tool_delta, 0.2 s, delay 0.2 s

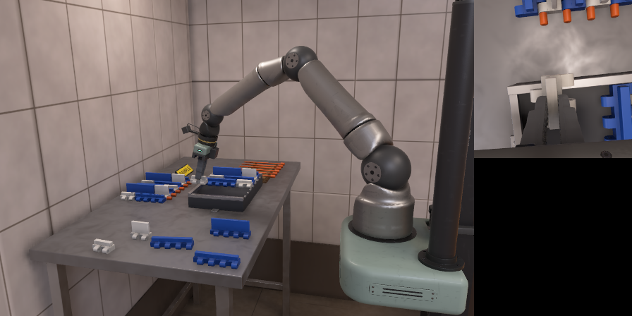R -143 403 1378, -25 97 8, 29 0 96, 11. Base. Camera 507, -1 24 97, 100 2 0

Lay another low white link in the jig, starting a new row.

R474551506501500498489 B500500500
